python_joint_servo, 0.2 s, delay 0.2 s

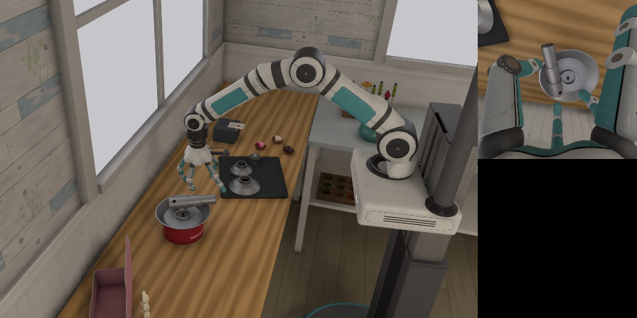R joints 5 50 78 -3 53 -40, 688 -63 1001, -4 -4 -100, 79 61 -6, 83, tips 0 -51 147, 113 -36 129, 29 40 147, -28 39 147, -112 -36 130. Torso joints 813. Base. Camera 418 1352 2004, 8 -84 -53, -99 -12 5
arm.servo_j([0.084, 0.879, 1.364, -0.055, 0.931, -0.705])
arm.gripper.move(0.083)
arm.move_thumb(0.000, -0.051, 0.147)
arm.move_index(0.113, -0.036, 0.129)
arm.move_middle(0.029, 0.040, 0.147)
arm.move_ring(-0.028, 0.039, 0.147)
arm.move_little(-0.112, -0.036, 0.130)
torso.move(0.813)
base.move(0.000, 0.000, 0.000)

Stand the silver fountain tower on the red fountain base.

arm.servo_j([0.099, 0.877, 1.392, -0.054, 0.913, -1.000])
arm.gripper.move(0.082)
arm.move_thumb(0.000, -0.048, 0.147)
arm.move_index(0.113, -0.037, 0.129)
arm.move_middle(0.029, 0.039, 0.147)
arm.move_ring(-0.029, 0.040, 0.146)
arm.move_little(-0.113, -0.036, 0.130)
